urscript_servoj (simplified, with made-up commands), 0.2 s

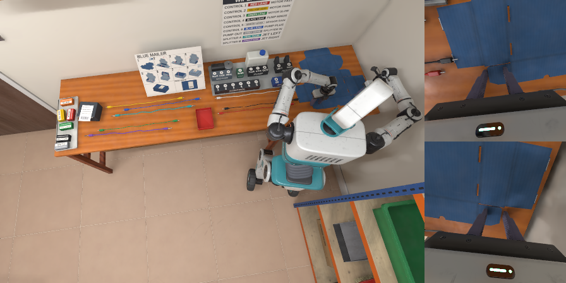R joints 81 54 -86 68 -90 85 -4, 534 -412 814, -2 6 -100, 31 -95 -7, 45. L joints 103 -7 -117 78 -70 61 -84, 433 -101 815, 3 -7 -100, 31 -95 8, 45. Torso joints 305. Base. Camera -411 507 2217, 32 5 -95, 13 -99 0
right: servoj([1.4127, 0.9452, -1.5019, 1.1887, -1.5686, 1.4877, -0.0781])
right: rq_move(165)
left: servoj([1.8018, -0.1292, -2.0484, 1.3599, -1.2197, 1.0649, -1.4641])
left: rq_move(164)
set_torso([0.305])
set_base([0.000, 0.000, 0.0000])

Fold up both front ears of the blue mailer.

right: servoj([1.4087, 0.9440, -1.5021, 1.2077, -1.5644, 1.4866, -0.0610])
right: rq_move(166)
left: servoj([1.7943, -0.1438, -2.0438, 1.3319, -1.2156, 1.0733, -1.4751])
set_base([0.000, 0.000, 0.0004])
